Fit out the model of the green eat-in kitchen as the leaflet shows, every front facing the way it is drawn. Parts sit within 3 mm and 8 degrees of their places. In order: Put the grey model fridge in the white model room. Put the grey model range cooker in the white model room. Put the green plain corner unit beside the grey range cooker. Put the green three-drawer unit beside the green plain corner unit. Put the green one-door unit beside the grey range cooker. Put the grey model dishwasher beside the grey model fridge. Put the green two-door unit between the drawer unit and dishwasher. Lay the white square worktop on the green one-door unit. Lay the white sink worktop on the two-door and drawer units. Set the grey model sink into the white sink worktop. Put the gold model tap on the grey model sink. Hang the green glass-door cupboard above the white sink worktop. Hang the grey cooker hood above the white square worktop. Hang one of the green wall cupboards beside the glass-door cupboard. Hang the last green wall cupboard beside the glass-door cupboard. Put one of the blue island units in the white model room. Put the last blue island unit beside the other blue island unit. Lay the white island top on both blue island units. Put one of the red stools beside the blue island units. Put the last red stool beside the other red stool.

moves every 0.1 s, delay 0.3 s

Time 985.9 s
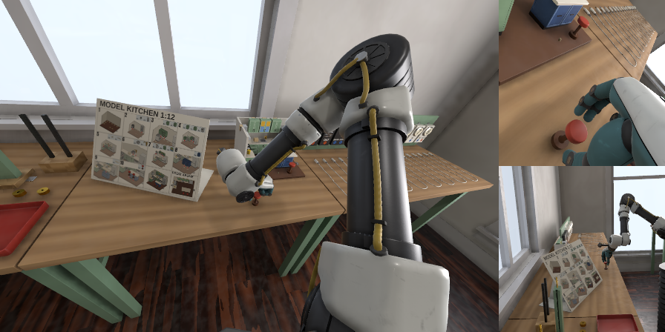C537 R524610353509599506582489556044t515517625i524576625m506577626r490540566l479539560e552505318 E455530

Rt500505500i500495500m500494500
Rt500505500i500495500m500494500
Rt500501500i500495500m500494500
Rt500503499i500499500m500498499
Rt501509497i500498499m500497498r500500498l500500499
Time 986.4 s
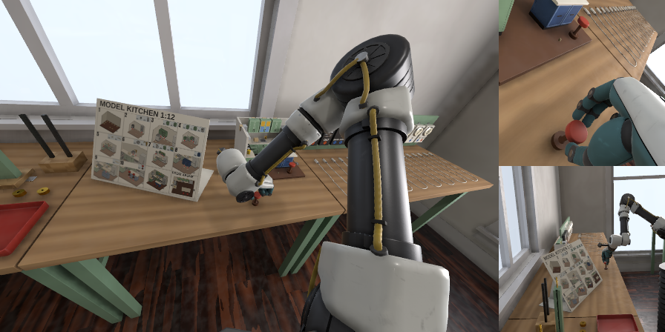C537 R524610353509599506582489556026t515526625i524568625m506567626r490540566l479539560e552505318 E455530

Rt501515496i499497499m500496497r500500497l500500497
R500494499t501515496i499495498m500494497r500500497
R502486498t501513497m500493498r500500497l501500497
R504479497i499494499m500493498r500500497
R506475496i499494499r500500497l501501498
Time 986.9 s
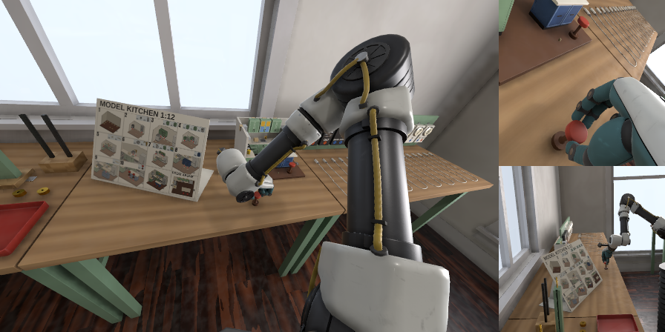C537 R524610353509599506582489556023t515528624i524567625m506566625r490540564l479539558e552505318 E455530

R506479497r500500497l500500498
R504487498
Rr500501497l500500498
hold
hold
